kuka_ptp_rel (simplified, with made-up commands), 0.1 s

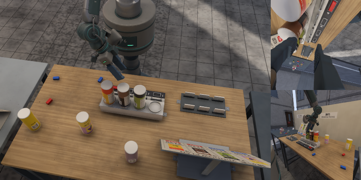R joints 8 31 110 -142 -53 51, 526 58 227, -4 50 -86, -100 -7 0, 51. Torso joints 314. Base. Camera 1201 236 1017, -57 -10 -81, -16 99 -1

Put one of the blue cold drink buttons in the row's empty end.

PTP_REL {A1 2.21, A2 0.47, A3 2.97, A4 3.07, A5 1.79, A6 -4.00}
GRIP(48.0)
